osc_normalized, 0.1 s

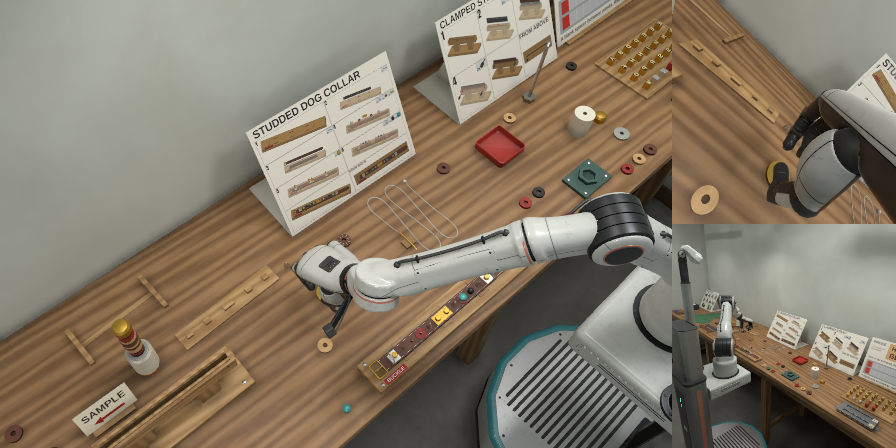R 624 538 77, 8 -6 -100, 99 8 7, 10, tips 24 44 155, 25 89 157, 9 61 105, -14 57 94, -31 55 84. Base. Camera 135 929 1361, 40 -36 -85, -67 -74 0

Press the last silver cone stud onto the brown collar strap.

[0.151, -0.030, -0.005, 0.021, 0.005, 0.019, 0.85, 0.000, 0.000, 0.000, 0.000, 0.000, 0.000, 0.000, 0.000, 0.000, 0.000, 0.000, 0.000, 0.000, 0.000, 0.000, 0.000, 0.000, 0.000]
